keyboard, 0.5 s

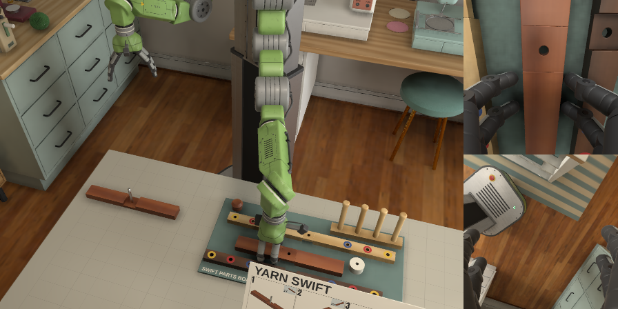R -345 926 1312, -1 100 -6, -99 -2 -17, 126, tips 18 -74 147, 18 74 147, -18 74 147, -18 -74 147. L 98 1115 736, 0 100 0, -29 0 -96, 49, tips 18 33 147, 18 -33 147, -18 -33 147, -18 32 146. Base. Camera 1991, -1 71 71, 100 1 0

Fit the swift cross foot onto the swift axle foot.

L> x14 thumb 0 -9 0 index 0 7 0 middle 0 7 0 ring 0 -8 0
